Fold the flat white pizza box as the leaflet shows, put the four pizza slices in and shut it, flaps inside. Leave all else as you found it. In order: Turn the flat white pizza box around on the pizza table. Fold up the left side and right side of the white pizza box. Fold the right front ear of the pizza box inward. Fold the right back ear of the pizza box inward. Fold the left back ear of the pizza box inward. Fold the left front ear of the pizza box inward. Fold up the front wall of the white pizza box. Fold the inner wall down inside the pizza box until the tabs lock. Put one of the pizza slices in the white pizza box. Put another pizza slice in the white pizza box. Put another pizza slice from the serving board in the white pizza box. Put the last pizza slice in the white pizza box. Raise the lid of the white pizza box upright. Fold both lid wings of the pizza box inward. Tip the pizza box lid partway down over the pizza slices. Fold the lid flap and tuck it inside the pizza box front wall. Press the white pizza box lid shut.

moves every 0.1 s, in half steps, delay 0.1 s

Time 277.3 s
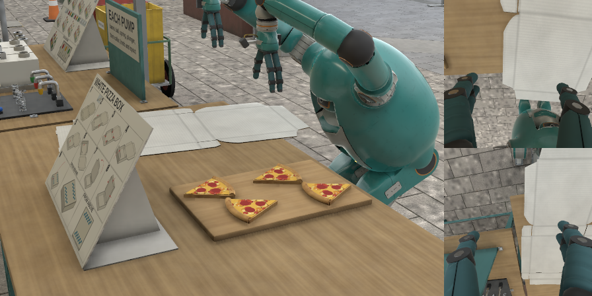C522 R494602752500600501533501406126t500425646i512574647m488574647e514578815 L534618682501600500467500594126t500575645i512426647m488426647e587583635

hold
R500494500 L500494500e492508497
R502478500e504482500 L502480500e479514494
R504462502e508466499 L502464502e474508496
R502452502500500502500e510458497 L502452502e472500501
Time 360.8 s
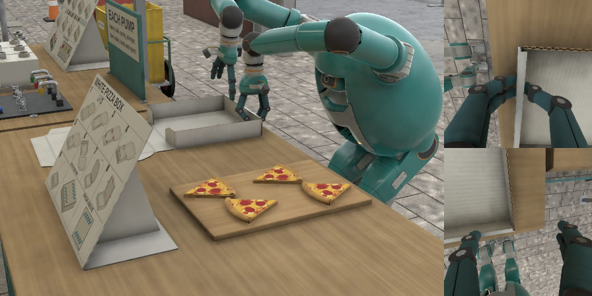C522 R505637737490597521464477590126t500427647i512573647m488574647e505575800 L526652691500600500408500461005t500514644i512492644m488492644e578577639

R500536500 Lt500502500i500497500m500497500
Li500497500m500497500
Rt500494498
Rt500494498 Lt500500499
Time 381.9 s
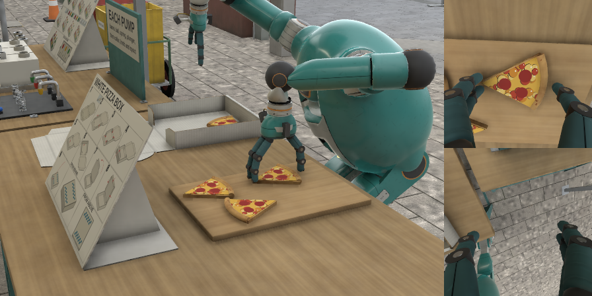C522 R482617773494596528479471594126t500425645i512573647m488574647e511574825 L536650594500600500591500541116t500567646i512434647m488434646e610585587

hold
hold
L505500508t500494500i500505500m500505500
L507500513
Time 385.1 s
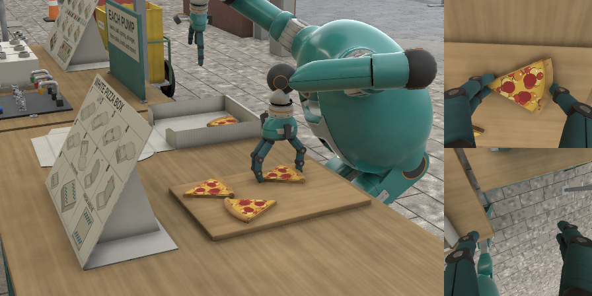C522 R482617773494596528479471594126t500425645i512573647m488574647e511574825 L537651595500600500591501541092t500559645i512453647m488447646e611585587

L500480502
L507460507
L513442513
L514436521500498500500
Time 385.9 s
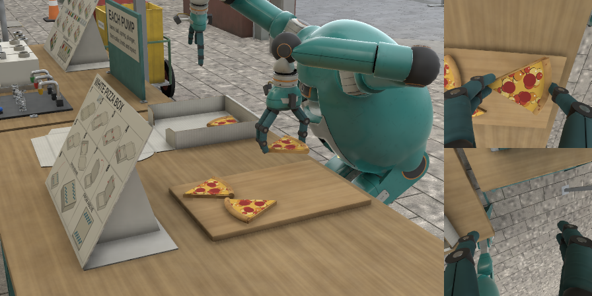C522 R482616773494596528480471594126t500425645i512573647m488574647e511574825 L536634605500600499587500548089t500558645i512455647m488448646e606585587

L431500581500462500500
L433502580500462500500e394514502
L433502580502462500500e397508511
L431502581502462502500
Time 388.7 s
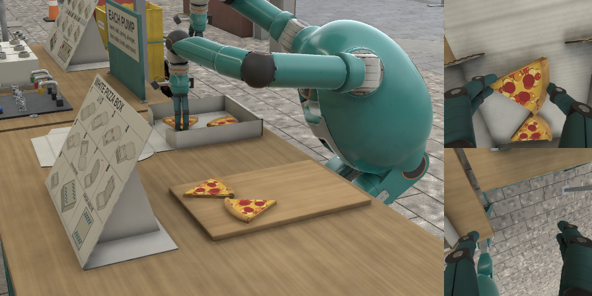C522 R482617773494596528479471594126t500425645i512573647m488574647e511574825 L472651680500600500484500599083t500554645i512458646m488451646e525597628

L500524500
hold
L500504500t500491501i500507500m500506501
hold
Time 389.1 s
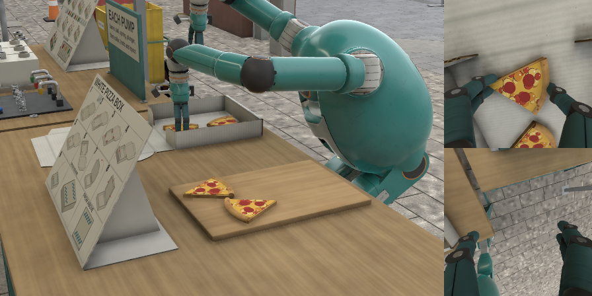C522 R482617773494596528480471594126t500425645i512573647m488574647e511574825 L472654680500600500484500599083t500554645i512458646m488451646e525598628

hold
Lt500496500i500504500m500504500
Lt500500499i500501500m500501500
Lt500502500i500499500m500499500
Lt500502500i500497500m500497500
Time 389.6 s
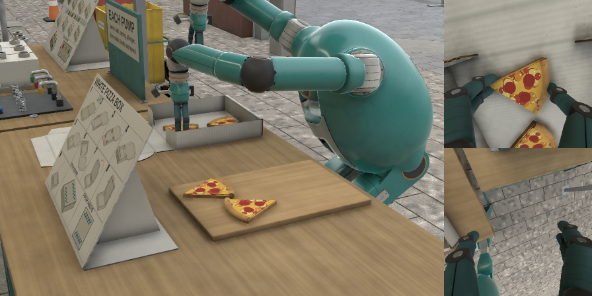C522 R482617773494596528480471594126t500425645i512573647m488574647e511574825 L472654680500600499484501599085t500556645i512458646m488450646e525598628

Lt500503500i500495500m500495500
Lt500506500i500486500m500491500
Lt500513500i500476500m500482500
Lt500509500i500474498m500480499
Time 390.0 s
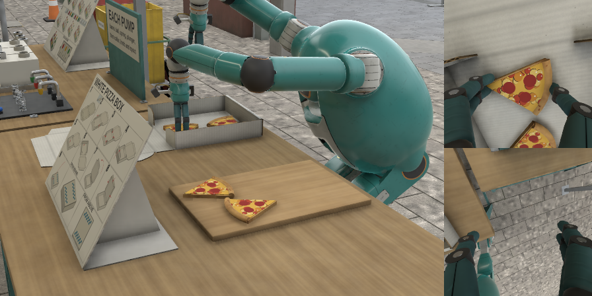C522 R482617773494596528480471594126t500425645i512573647m488574647e511574825 L472654681500600499484500599097t500561645i512451646m488444646e525598628

Lt500504500i500475497m500489499
Lt500499501i500484497m500499500
Li500501501m500504501
Li500509502
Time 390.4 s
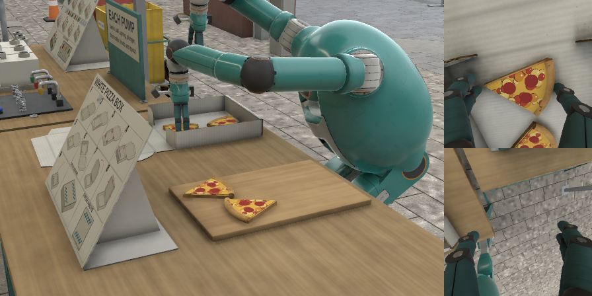C522 R482617773494596528479471594126t500425645i512573647m488574647e511574825 L472655680500600500484500599124t500568645i512423644m488431646e525599628

Lt500498500i500510502m500504501
Lt500496501i500503502
L500492500t500492502i500503502m500506502
L500476500t500489502i500505502m500509502
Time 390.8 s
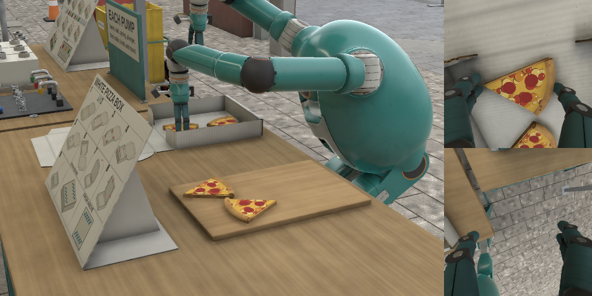C522 R482617773494596528479471594126t500425645i512573647m488574647e511574825 L472654680500600500484500599115t500565646i512432647m488434647e525598628

L500452500i500505502
L500430500i500504501
L500418500t500509498i500499498m500494498
L500414500m500494499
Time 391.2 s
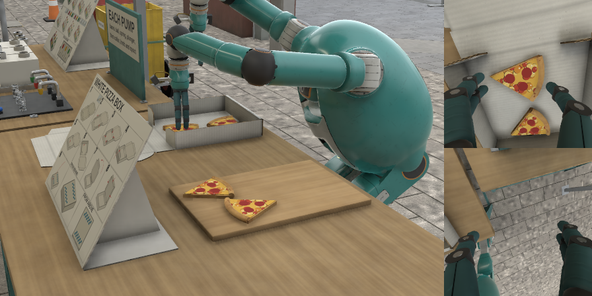C522 R482617773494596528479471594126t500425645i512573647m488574647e511574825 L472640680500600500484500599104t500559647i512437648m488439648e526592629

L510434473500490498500
L527470427500470500500e539476440
L540500392500456500500i500499500
L544506384500454500500
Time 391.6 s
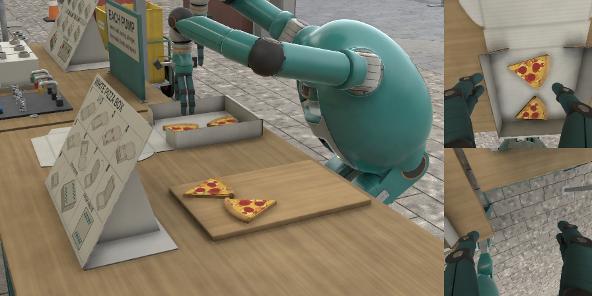C522 R482617773494596528479471594126t500425645i512573647m488574647e511574825 L476632670499600500469500595115t500567645i512435646m488434647e530587624

L544508384500454498500
L544506386500452498500
L544506386500452500500
L544504384500454500500
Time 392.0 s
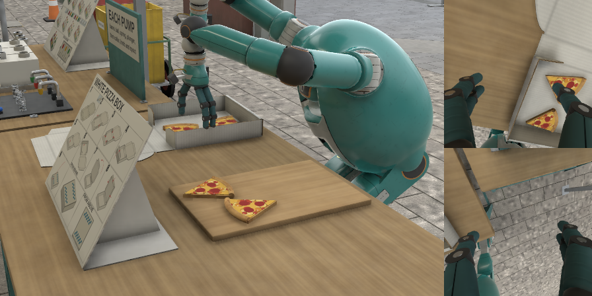C522 R482617773494596528479471594126t500425645i512573647m488574647e511574825 L486633644500600500437500578116t500567645i512434647m488434647e545588605

L542506384500454500500
L542506384500454500500e576496457
L544506384500454498500
L544504386500454498500
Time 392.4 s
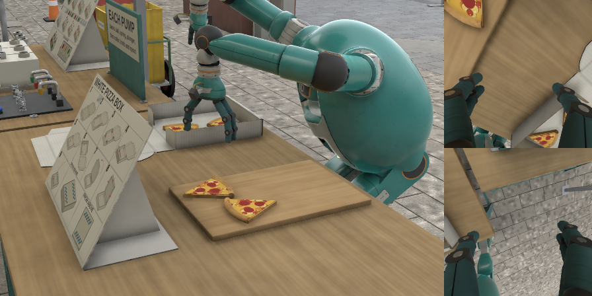C522 R482617773494596528479471594126t500425645i512573647m488574647e511574825 L497634615500600500412500547116t500567645i512434647m488434647e567588592

L542506386500454500500
L542506384500452500500
L542506386500452500500
L544506386498454500500
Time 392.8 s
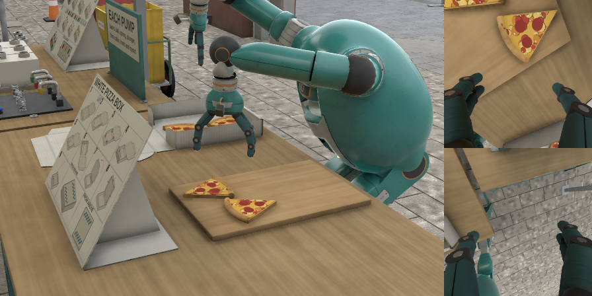C522 R482617773494596528479471594126t500425645i512573647m488574647e511574825 L505636593500600501401500516116t500567645i512434647m488434647e577588588

L544506386498454500500
L542506386500454500500
L542506386500454498500
L544506386498454498500e506498499
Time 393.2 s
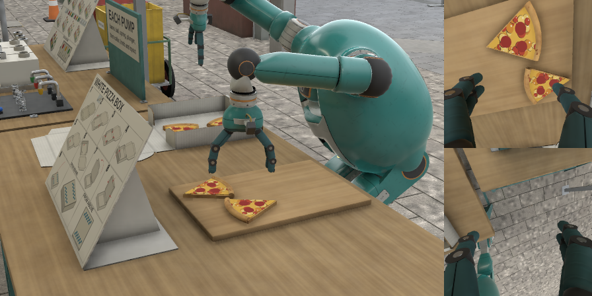C522 R482617773494596528479471594126t500425645i512573647m488574647e511574825 L515637567500600501402500481116t500567645i512434647m488434647e586589586

L534504411498464500500
L516500458
L501500494498496500500
L498500502
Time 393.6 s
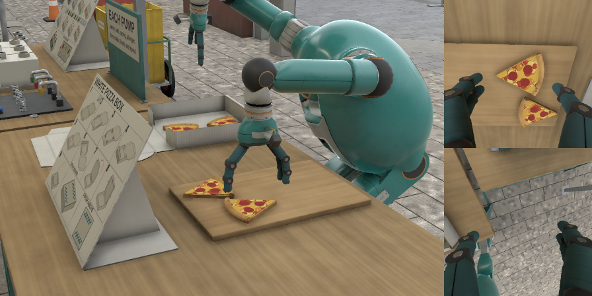C522 R482617773494596528480471594126t500425645i512573647m488574647e511574825 L521638552500600500408500461116t500567645i512434647m488434647e587589586

hold
L494518497500500500500
L485546491500496500500
L485558489500494500500
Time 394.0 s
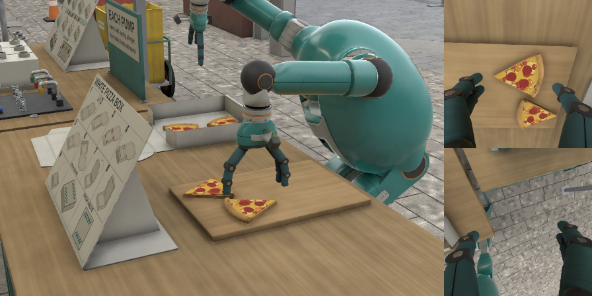C522 R482617773494596528480471594126t500425645i512573647m488574647e511574825 L519640552500600500408500460116t500567645i512434647m488434647e586589586

L493544493500496500500
L498530498
L498528502
L500522502
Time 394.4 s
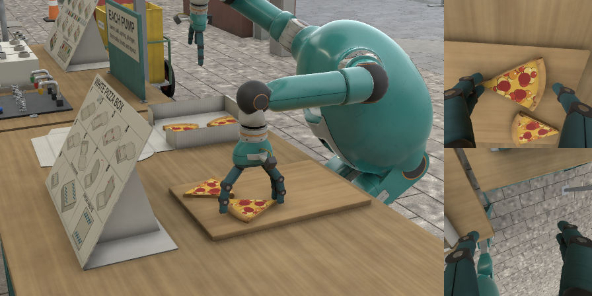C522 R482617773494596528479471594126t500425645i512573647m488574647e511574825 L518650550500600500410500457116t500567645i512434647m488434647e584592585

L500512498
hold
Lm500501500
hold
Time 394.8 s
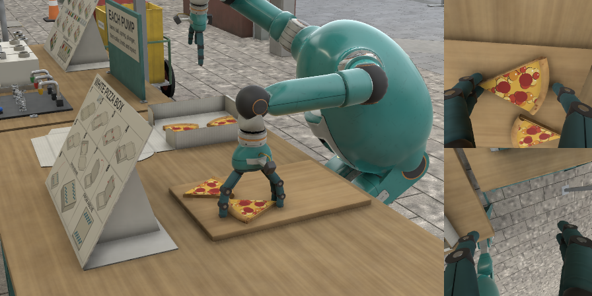C522 R482617773494596528479471594126t500425645i512573647m488574647e511574825 L518652551500600500410500457117t500567645i512434647m488433647e584593585

L500502500500502500500t500494500i500505500m500505500
L496502504500508500500t500495500
L494500505498510502500t500496500i500505500m500505500
Lt500497500i500506500m500506500
Li500506500
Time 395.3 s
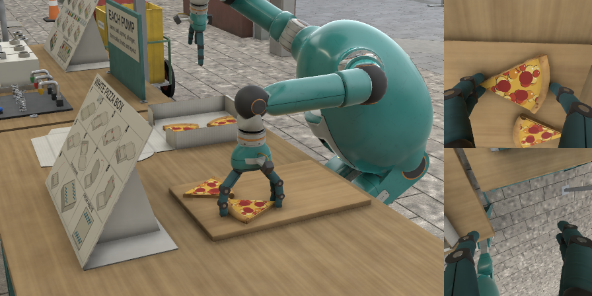C522 R482617773494596528479471594126t500425645i512573647m488574647e511574825 L517652551500600500408500462108t500563645i512437646m488437646e584593585

L500502498500500500500t500498500i500506500m500506500
Lt500498500i500507500m500507500
Lt500497501i500507501m500507501
Lt500497500i500507501m500507501
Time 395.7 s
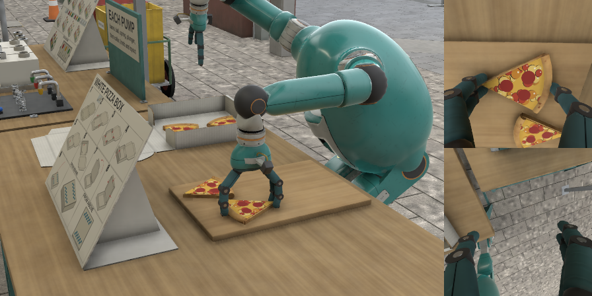C522 R482617773494596528479471594126t500425645i512573647m488574647e511574825 L517652551501600500408501462101t500560645i512443646m488442646e583593585

Lt500501500i500507501m500507501
hold
hold
Li500506500m500506500
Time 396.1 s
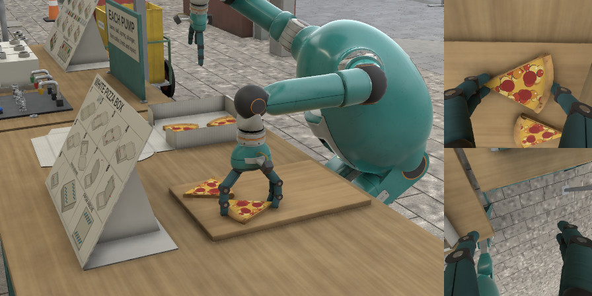C522 R482617773494596528479471594126t500425645i512573647m488574647e511574825 L518651551501600500408501462100t500562645i512446646m488445646e583593585

hold
Li500506500m500506500
Li500506501m500506501
Li500507501m500507501
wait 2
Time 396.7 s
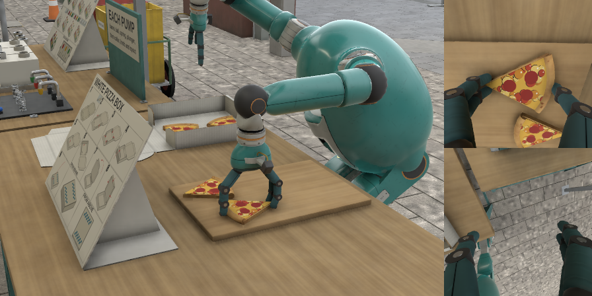C522 R482617773494596528479471594126t500425645i512573647m488574647e511574825 L518651551501600500408501462098t500563645i512449646m488448646e583593585

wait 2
Lt500492501i500502500m500502500
Lt500489501i500504500m500505500
Lt500486501i500507500m500507500
Lt500486501i500509500m500509500
hold
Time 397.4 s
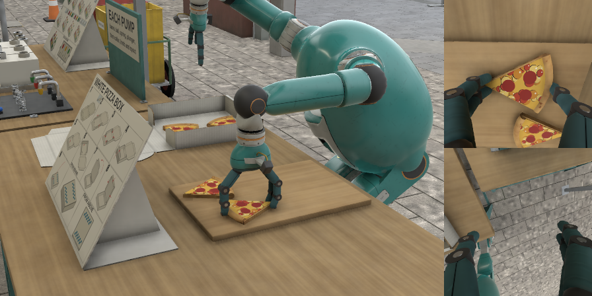C522 R482617773494596528479471594126t500425645i512573647m488574647e511574825 L517651551501600500408501462093t500558645i512449646m488448646e583593585

Lm500509501
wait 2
L500492500
L500478502
L507454509
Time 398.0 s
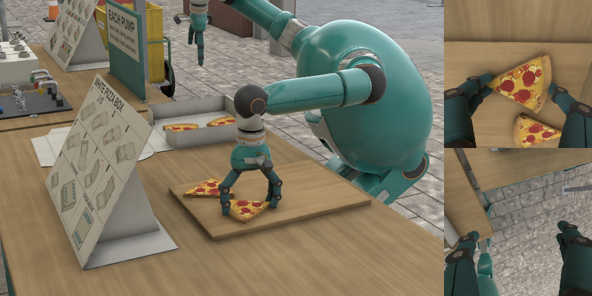C522 R482617773494596528479471594126t500425645i512573647m488574647e511574825 L517650551501600500408501462091t500557645i512450646m488449647e584592585

L514436519
L515432529500506500500
L511438537500514500500
L499460554500528500500
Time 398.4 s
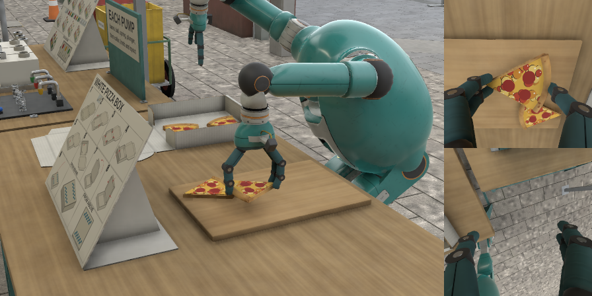C522 R482617773494596528480471594126t500425645i512573647m488574647e511574825 L520637556500600500406500465089t500557645i512450646m488450647e588589586

L488482569500542500500
L483496576502550500500
L483500576502550500500
L483502574500550500500
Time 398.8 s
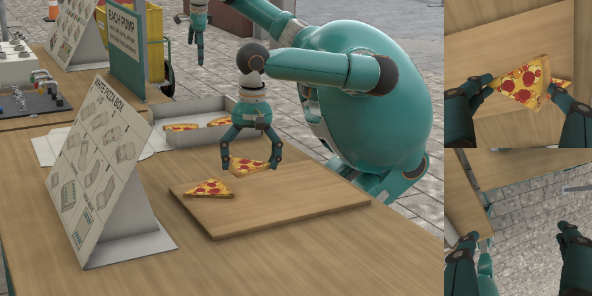C522 R482617773494596528479471594126t500425645i512573647m488574647e511574825 L518633569500600500400500492089t500556645i512451646m488450647e590588586

L481502574500550500500e488492503
L481502574500550500500
L481500574500550500500
L483502574502550500500
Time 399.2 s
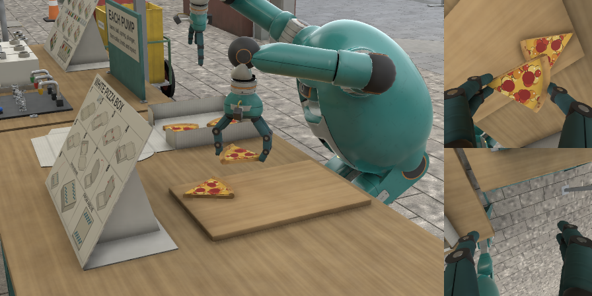C522 R482617773494596528479471594126t500425645i512573647m488574647e511574825 L513634588500600499406500535088t500556646i512451646m488451647e586587586

L481502574502550500500
L481502576500550500500
L481502574500550500500
L483500574500550500500
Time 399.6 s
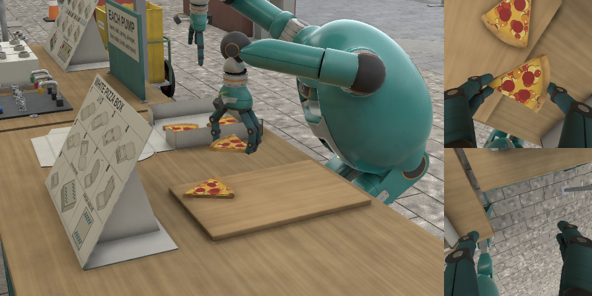C522 R482617773494596528479471594126t500425645i512573647m488574647e511574825 L510634602500600500423500564087t500555646i512451646m488451647e582587587

L483500574500550500500t500489500i500509500m500508499
L481502574502548500500e459494514
L481502574502548500500
L483502574500550500500
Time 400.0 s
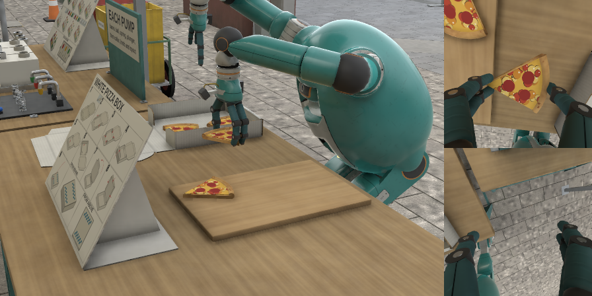C522 R482616773494596528480471594126t500425645i512573647m488574647e511574825 L505635621500600500457500590086t500554645i512452646m488452646e571587590

L483502574500550500500
L481502574500550500500
L482502572500550500500
L483500574502550500500
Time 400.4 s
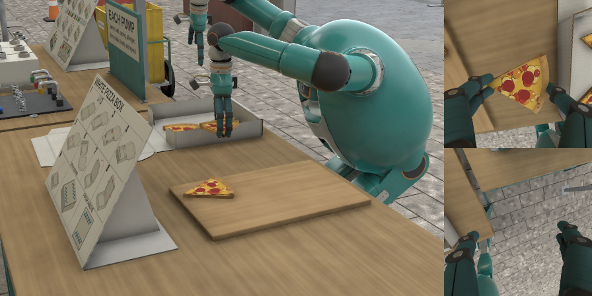C522 R482617773494596528479471594126t500425645i512573647m488574647e511574825 L501635635500600500490500599085t500554645i512452646m488452646e562588594

L481500576502550500500
L481502574500548500500e447500537
L483502574500548502500e451496539
L483500574500550502500
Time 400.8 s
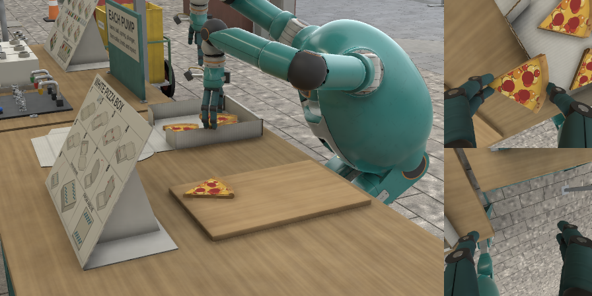C522 R482617773494596528479471594126t500425645i512573647m488574647e511574825 L497635654500600500532500595084t500554645i512452646m488452646e548588603

L483500574500550500500
L483502574500548500500
L482502568502546500500
L490502543502528500500
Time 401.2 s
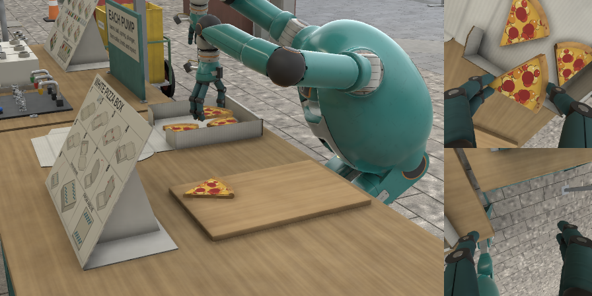C522 R482617773494596528479471594126t500425645i512573647m488574647e511574825 L493636668500600500562500579084t500554645i512453646m488452646e539589611

L497500514500510500500
hold
hold
hold
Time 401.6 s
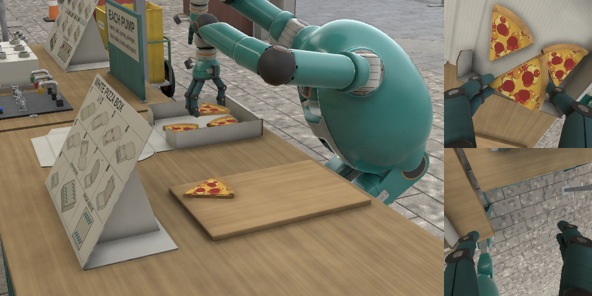C522 R482617773494596528479471594126t500425645i512573647m488574647e511574825 L492636674500600500572500570084t500554645i512453646m488452646e535590615

hold
L500500498
hold
L500500498
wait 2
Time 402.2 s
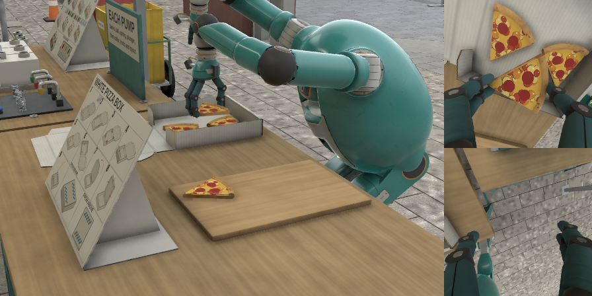C522 R482617773494596528479471594126t500425645i512573647m488574647e511574825 L492636673500600500572500570084t500553645i512453646m488452646e536590614

L500524500
L500548500
L500558500
L500556500e499518494
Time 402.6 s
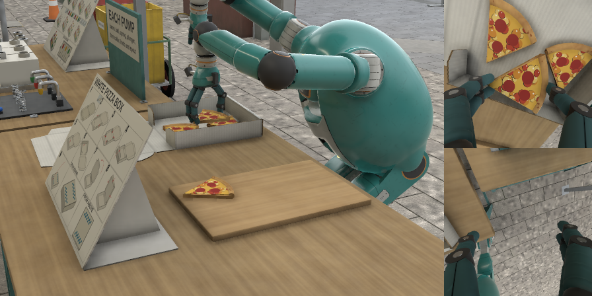C522 R482617773494596528479471594126t500425645i512573647m488574647e511574825 L492644673500600500572500570084t500553645i512453646m488452646e535594613

L500548500e500514498
L500538500e500520496
L500532502e498520498
L500526500e498512500
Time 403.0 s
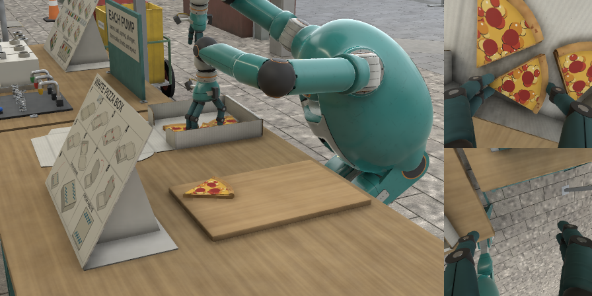C522 R482617773494596528479471594126t500425645i512573647m488574647e511574825 L492654674500600500572500570084t500553645i512453646m488452646e535598613

L500510500
L500506500
hold
hold
L500506500t500493501i500505501m500505501
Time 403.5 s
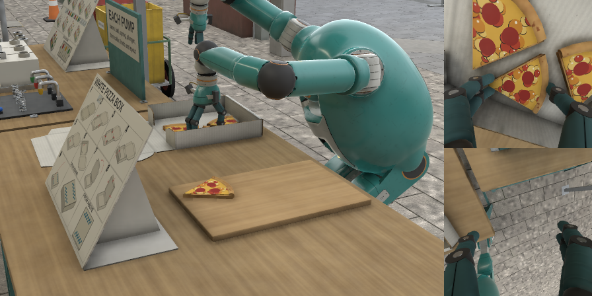C522 R482617773494596528480471594126t500425645i512573647m488574647e511574825 L492655674500600500571500570084t500554645i512453646m488453646e535598613

Lt500498500i500502500m500502500
Lt500501500i500499500m500499500
Lt500502500i500498500m500498500
Lt500503500i500496500m500496500
Lt500504500i500495500m500495500
Lt500512500i500484500m500484500
Lt500514500i500479500m500479500
Lt500508500i500477499m500477499
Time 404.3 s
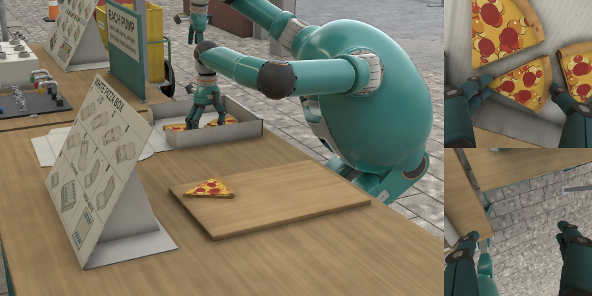C522 R482617773494596528480471594126t500425645i512573647m488574647e511574825 L492655674500600500571501570103t500564645i512444646m488444646e535598613

Lt500506499i500487498m500484498
Li500499500m500492499
Li500506501m500502500
Lm500508501
